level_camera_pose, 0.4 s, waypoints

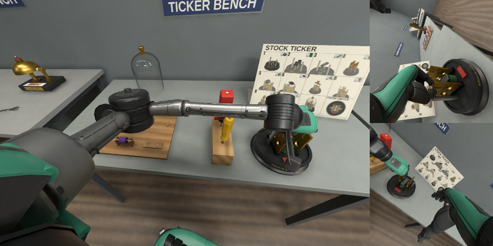R 473 184 97, 0 100 0, 6 0 100, 96, tips 15 -12 123, 21 106 124, 4 106 125, -13 107 122, -28 104 102. L 306 352 291, 13 84 53, -99 12 5, 0, tips 15 -39 124, 20 -54 126, 6 -45 63, -10 -43 56, -22 -42 51. Base. Head 24 38. Camera 1282, -4 71 70, 100 6 0
R618546274500600500506500600096t500500500i500500500m500500500r500500500l500500500 L577588323513584553401512505000t500500500i500500500m500500500r500500500l500500500 B500500500 E500500

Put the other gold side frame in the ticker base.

L576589322512584553401511505001t499504500i496497500l501501501
